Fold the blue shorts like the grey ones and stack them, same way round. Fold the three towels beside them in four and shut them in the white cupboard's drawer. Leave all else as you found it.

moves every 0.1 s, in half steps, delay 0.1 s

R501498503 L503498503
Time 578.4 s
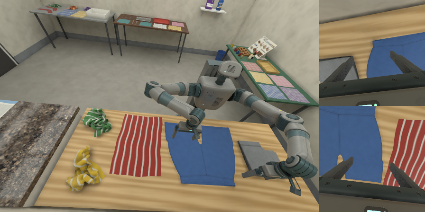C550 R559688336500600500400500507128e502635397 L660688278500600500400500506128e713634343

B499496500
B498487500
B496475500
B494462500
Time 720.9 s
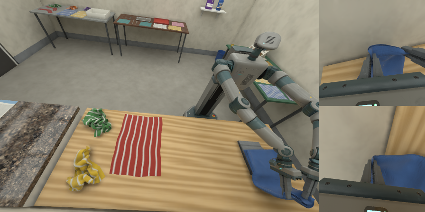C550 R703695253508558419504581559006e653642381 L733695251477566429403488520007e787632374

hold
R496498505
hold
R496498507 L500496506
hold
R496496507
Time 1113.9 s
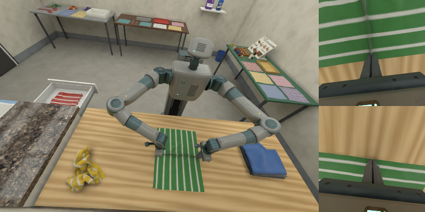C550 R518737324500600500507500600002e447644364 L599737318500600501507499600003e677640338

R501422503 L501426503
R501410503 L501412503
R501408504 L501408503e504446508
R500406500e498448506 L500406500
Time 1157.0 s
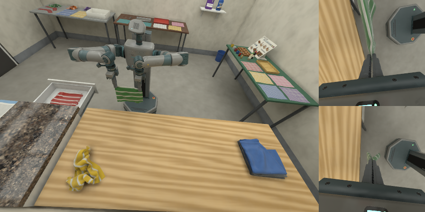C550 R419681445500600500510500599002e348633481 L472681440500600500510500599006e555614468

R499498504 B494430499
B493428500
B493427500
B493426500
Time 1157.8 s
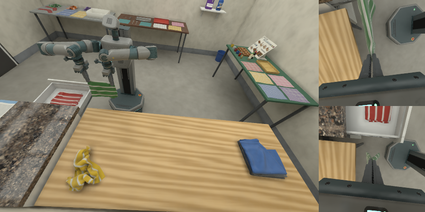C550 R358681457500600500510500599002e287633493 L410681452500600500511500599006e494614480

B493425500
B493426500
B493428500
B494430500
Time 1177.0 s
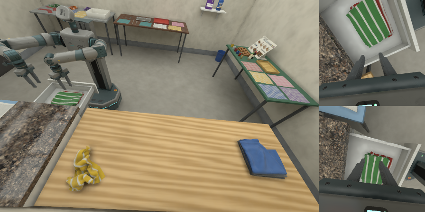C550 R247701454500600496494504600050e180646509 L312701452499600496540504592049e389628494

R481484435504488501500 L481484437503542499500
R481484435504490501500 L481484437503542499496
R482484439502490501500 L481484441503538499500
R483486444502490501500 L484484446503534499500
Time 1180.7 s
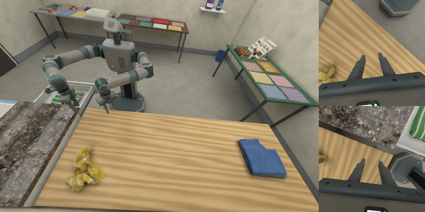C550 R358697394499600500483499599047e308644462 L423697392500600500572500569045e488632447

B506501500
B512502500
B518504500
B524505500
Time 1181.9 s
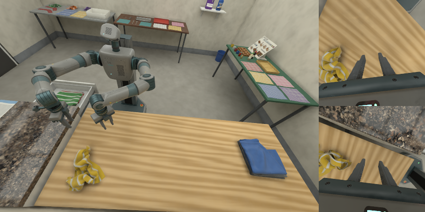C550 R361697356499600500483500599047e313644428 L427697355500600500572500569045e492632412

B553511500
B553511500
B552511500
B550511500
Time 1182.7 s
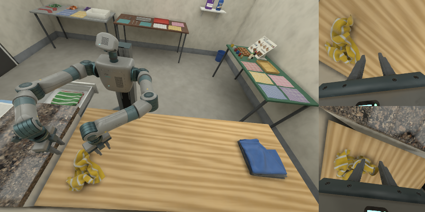C550 R366697313499600500483500599047e317644384 L432697312500600500572500569045e497632369

B531507500
B525505500
B519504500
B513503500
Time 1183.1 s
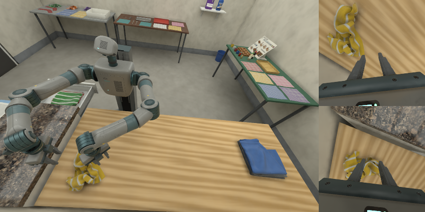C550 R368697300499600500483499599047e319644370 L433697299500600500572500569045e499632355

B507502499
hold
hold
hold
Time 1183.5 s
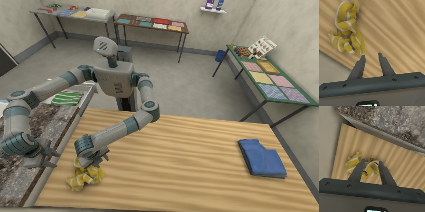C550 R368697298499600500484500599047e319644367 L433697297500600500572500569045e499632351

hold
hold
hold
hold
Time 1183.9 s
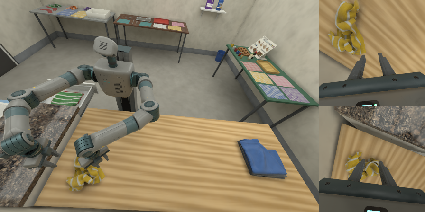C550 R368697298499600500484500599047e319644367 L433697297500600500572500569045e499632351

hold
R501508496500500500489 L496508494
R504520487500500500473 L490520484500500500497
R506538475 L484538472
R509550467500502500489 L479550462500502500497
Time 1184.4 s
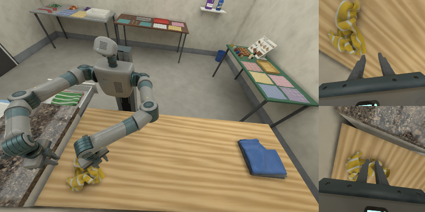C550 R368699297499600500484500599020e320645366 L432699295500600500572500569042e498633350

R510560463 L476560458
R510564463498502499492 L475564460
R512566464 L478568463
R511568466 L481568469e451546488
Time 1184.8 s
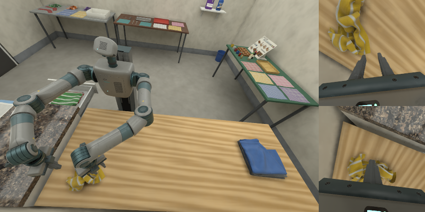C550 R369707291500600501484499599000e325649363 L429707289500600501573499568041e491639348

R511568468 L482570471
R510570470 L485568476497502501500
R509566473 L485566480
R509560478 L490560486
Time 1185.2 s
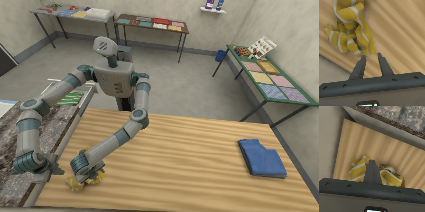C550 R371720285500600500485500599000e330655361 L425720284500600501573500568041e485646346

R507548484 L492550491
R506536489 L496536494
R504522495 L496522499
hold
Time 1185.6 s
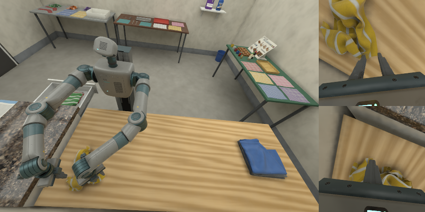C550 R372728282500600500484500599000e335660360 L424728282500600500574500568041e482652345

hold
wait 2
L501500503
L502504501
L504506501
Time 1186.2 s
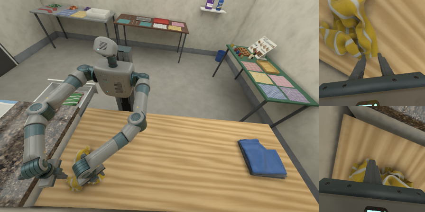C550 R372729282500600500485500599000e336661359 L424729282500600500574500568041e481653345

L502506501501500498500
L501504503
hold
hold
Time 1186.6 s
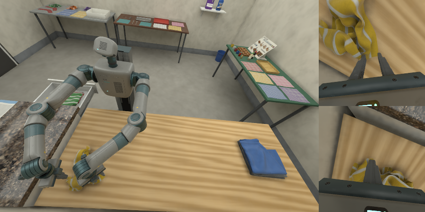C550 R372729282500600500485500599000e336661359 L424730281500600500574500568041e481654345

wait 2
L501504503
L501508503
L501514503
L501514503
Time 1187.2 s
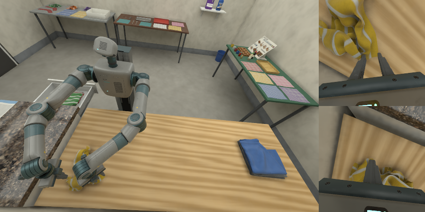C550 R372729282500600500485500599000e336661359 L424730282500600500574499568041e481654345

L501516503
L501516504
L501516504e490512499
L499516502e489510501
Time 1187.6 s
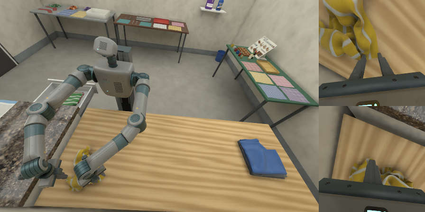C550 R372729282500600500485500599000e336661359 L424733282500600500574499568041e481656345

L499516502
L499516502499500502500
L501512504
hold
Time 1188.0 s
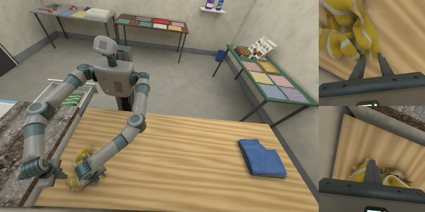C550 R372728282500600500485500599000e336660359 L424736282500600500574500568041e480657345

L501502503498500499497
hold
hold
hold
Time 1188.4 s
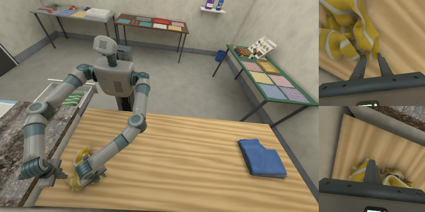C550 R372729282500600500485500599000e336660359 L424737282500600500574500568038e481657345

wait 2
L501502503500498500503
L501504503
hold
L501506503500500500497
hold
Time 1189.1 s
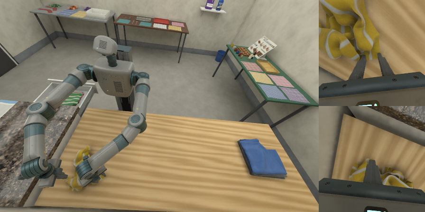C550 R372729282500600500485500599000e336660359 L424737282500600499573501568041e481657345

R499498502
hold
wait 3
L501506503501500498503
hold
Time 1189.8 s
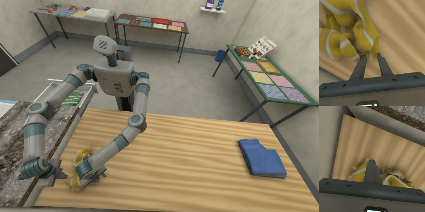C550 R372729282500600500485500599000e336660359 L424737282500600499573501568038e481657345

L501506503503500499497
hold
hold
L503508505501500498500
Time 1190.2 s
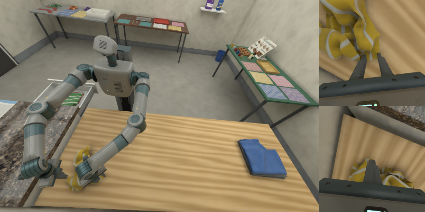C550 R372729282500600500485500599000e336660359 L424737281500600500573500568038e480658345

hold
hold
L503506503501500498503
hold
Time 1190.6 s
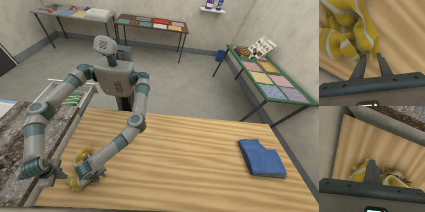C550 R372729282500600500485500599000e336660359 L424737282500600500573500568038e480658345

hold
L501506503501500498497
hold
hold
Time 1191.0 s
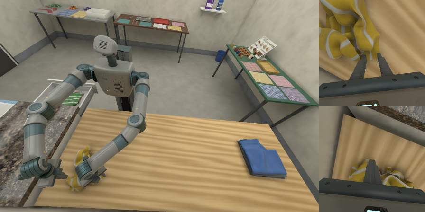C550 R372729282500600500485500599000e336660359 L424737281500600500573500568038e480658345

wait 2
L503508505501500498496
hold
L503508505
hold
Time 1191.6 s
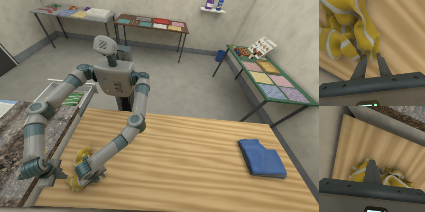C550 R372729282500600500485500599000e336660359 L424737281500600500573500568034e480658345

L503506505500500500495
hold
L503508505503502499494
L503508505503500499500
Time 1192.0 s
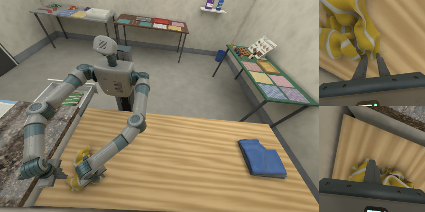C550 R372729282500600500485500599000e336660359 L424737281500600500573500568024e481657345

L503508505503500499495
L503508505501500498500
L503508505501502498494
L503508505501500498500
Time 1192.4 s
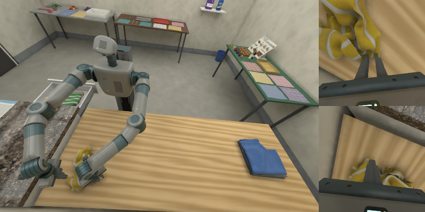C550 R372729282500600500485500599000e336660359 L424737281500600500573500568014e480658345

L503508505501500498495
hold
L503508505501500498497
hold
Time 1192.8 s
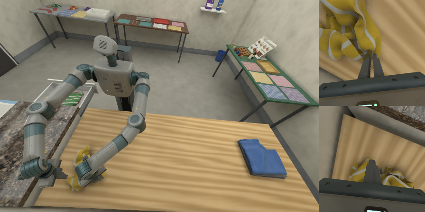C550 R372728282500600500485500599000e336660359 L424737282500600500573500568005e480658345

L503508503500500500495
hold
hold
hold
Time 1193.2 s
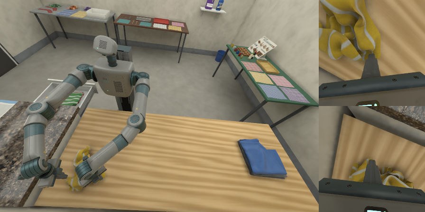C550 R372728282500600500485500599000e336660359 L424737282500600500573500568000e480658345

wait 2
R501504503500502500500
R501508503
R501518503
R501524503
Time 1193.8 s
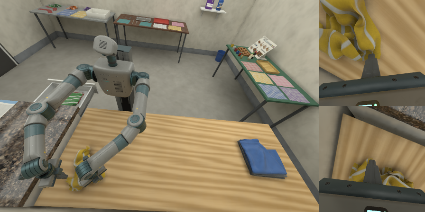C550 R372729282500600500485500599000e336661359 L424737282500600500573500568000e480658345

R501528503
R499528502
R500526500
R500524500
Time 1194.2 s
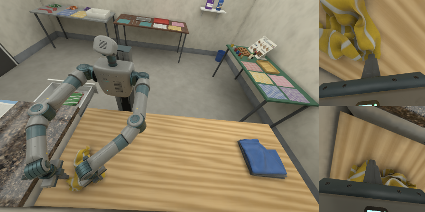C550 R372734282500600500485500599000e336663359 L424737282500600500573500568000e480658345

R501520503
R501516503
hold
hold
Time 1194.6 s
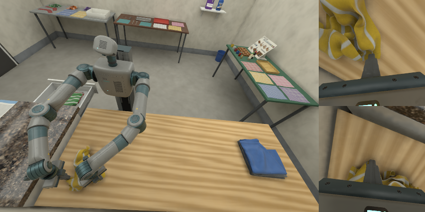C550 R372737282500600500485500599000e336665359 L424737282500600500573500568000e480658345

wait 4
R499502502
hold
hold
R498504506
R498502512
R496502518
R494504523
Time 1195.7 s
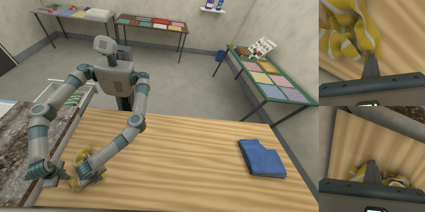C550 R372737282500600500485500599000e336665360 L424737282500600500573500568000e480658345

R493502527
R492502531
R492504531
R491504533
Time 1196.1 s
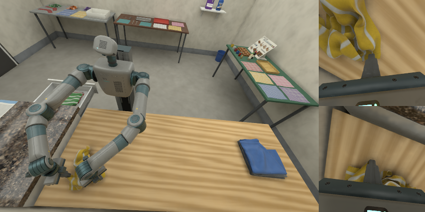C550 R372737286500600499485501599000e331665361 L424737282500600500573500568000e480658345

R491504533
R491504533
R491504533
R492504531
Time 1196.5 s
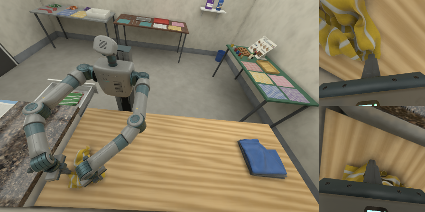C550 R370737290500600499485501599000e325665363 L424737282500600500573500568000e480658345

R493504529
R494504523
R496504518
hold
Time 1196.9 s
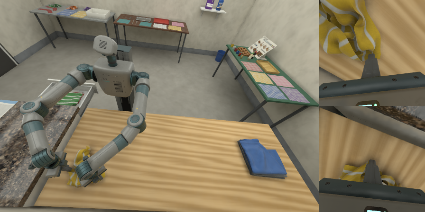C550 R369737294500600499485501599000e320665365 L424737282500600500573500568000e480658345

hold
hold
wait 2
R499494502 L501496503501500498510
R499484502503500499500 L501484504501500498520
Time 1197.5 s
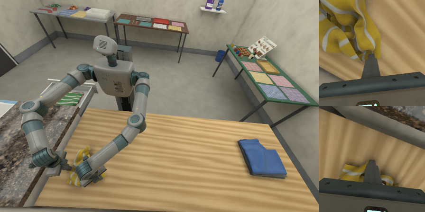C550 R369737295500600499485501599000e319665365 L424737282500600500573500568000e480658345

R501470503 L501470504
R501456503 L503458505498500499522
R501452504500498500500 L506452508
R501456504 L508456509500500500513
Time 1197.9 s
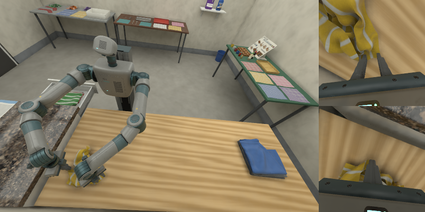C550 R369735295501600501485500599000e319663365 L424735282501600501573499568035e480656345

R501466503 L508466509
R500474500 L506476506
L504484506
hold
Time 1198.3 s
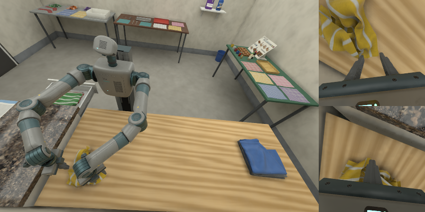C550 R369729295501600500485500599000e319660365 L425728283501600500573499568055e482653345

hold
hold
R501498503
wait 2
L498502499498502499500
L496508499497502501497
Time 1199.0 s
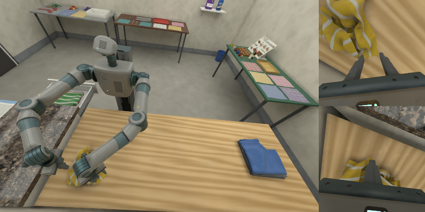C550 R369727295501600501485500599000e319660365 L425727283501600501573499568055e483652345

L493512496
L493514496499502502500
L491514495
L492514498499504502500
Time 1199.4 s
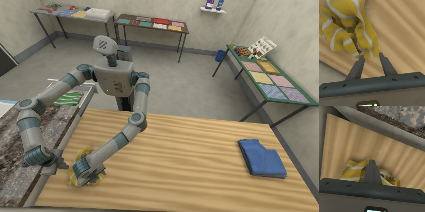C550 R369727295501600501485500599000e319660365 L424729282500600500574500567052e482654345

L494510498
L498504499500502500497
hold
hold
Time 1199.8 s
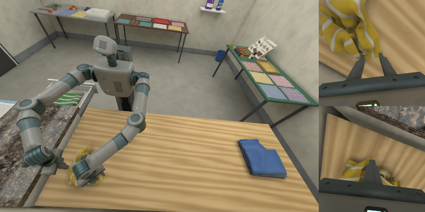C550 R369727295501600501485500599000e319660365 L423731281500600500575500566049e480655345

hold
hold
L501504504
L501510504
L501516504
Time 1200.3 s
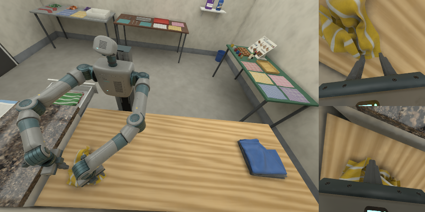C550 R369727295501600501485500599000e319660365 L423731281500600500575500566049e480655345

L501518503
L501518503498498499500
L501518503e490512499
L501518503e491508501
